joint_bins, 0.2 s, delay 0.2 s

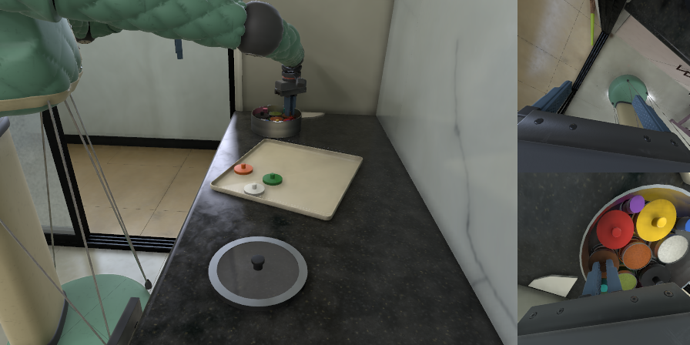R joints 78 2 -101 66 -97 74 -41, 832 197 56, 0 0 -100, -96 -28 0, 11. L joints -9 65 11 139 73 -108 41, 455 451 242, 0 0 -100, 0 -100 0, 110. Torso joints 799. Base. Camera 393 -1066 515, 22 85 -47, 97 -24 0

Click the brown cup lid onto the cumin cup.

130 129 129 132 128 129 130 60 127 128 130 129 128 128 128 255 128 128 128 128
